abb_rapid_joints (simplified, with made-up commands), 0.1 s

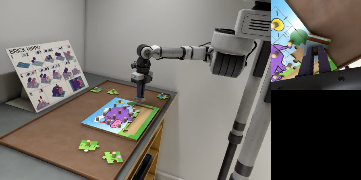R joints 85 85 -95 125 -97 90 63, 599 -150 69, -1 -1 -100, -38 -93 1, 11. Torso joints 617. Base. Camera 273 839 482, 32 -88 -35, -92 -37 10
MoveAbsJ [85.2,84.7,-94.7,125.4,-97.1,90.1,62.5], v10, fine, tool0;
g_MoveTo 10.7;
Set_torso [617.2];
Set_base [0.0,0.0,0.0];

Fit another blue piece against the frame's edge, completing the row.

MoveAbsJ [83.4,82.7,-93.9,128.2,-97.9,92.3,89.0], v200, fine, tool0;
g_MoveTo 0.0;
Set_torso [616.1];
Set_base [-0.2,0.0,0.0];
